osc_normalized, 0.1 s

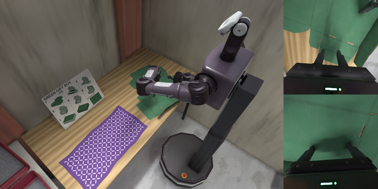R 363 -177 795, 1 0 -100, 1 -100 0, 110. L 463 40 900, 10 -2 -99, -99 -3 -10, 40. Base. Camera -83 854 2073, 40 -50 -77, -77 -64 1

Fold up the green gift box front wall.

[0.000, 0.000, 0.000, 0.000, 0.000, 0.000, -1.00, 0.000, 0.000, 0.000, 0.000, 0.000, 0.000, 0.28, 0.000, 0.000, 0.000]
